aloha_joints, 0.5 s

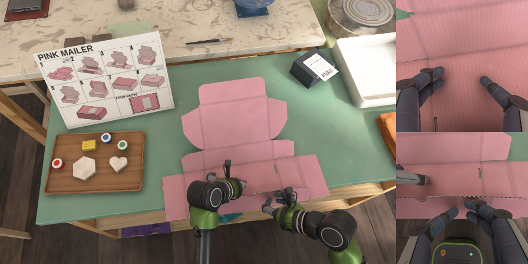R joints -12 -9 129 36 -82 91, 488 -75 923, 58 6 -81, 10 -99 0, 11, tips 0 -15 145, 12 12 146, -12 14 147. L joints -10 9 106 38 -89 85, 586 67 882, 48 -5 -88, -21 -98 -6, 60, tips 0 40 145, 12 -38 147, -12 -38 146. Torso joints 597. Base. Camera 318 165 1828, 44 -3 -90, -12 -99 -3
[-0.177, 0.152, 1.845, 0.657, -1.548, 1.480, 0.48, 0.000, 0.040, 0.145, 0.012, -0.038, 0.147, -0.012, -0.038, 0.146, -0.215, -0.154, 2.256, 0.635, -1.440, 1.589, 0.08, 0.000, -0.015, 0.145, 0.012, 0.012, 0.146, -0.012, 0.014, 0.147, 0.597, 0.000, 0.000, 0.000]

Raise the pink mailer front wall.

[-0.182, 0.146, 1.809, 0.647, -1.533, 1.478, 0.49, 0.000, 0.042, 0.146, 0.012, -0.038, 0.147, -0.012, -0.035, 0.148, -0.069, -0.135, 2.314, 0.792, -1.568, 1.561, 0.10, 0.000, -0.015, 0.145, 0.012, 0.017, 0.148, -0.012, 0.014, 0.147, 0.596, 0.000, 0.000, 0.000]
